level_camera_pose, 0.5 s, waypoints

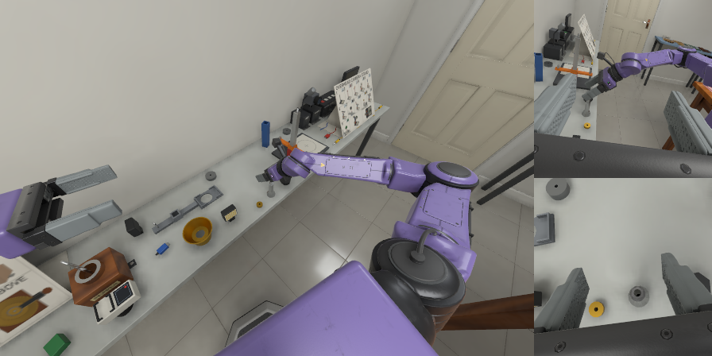R 3 516 481, -45 74 50, 74 0 67, 78. L -272 241 184, 81 7 58, 58 -8 -81, 94. Base. Camera 659, 0 75 66, 100 0 0
R501629370455574550574500567078 L432560296581507558558492419094 B500500500

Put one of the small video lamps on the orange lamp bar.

R469641333459578548576500565078
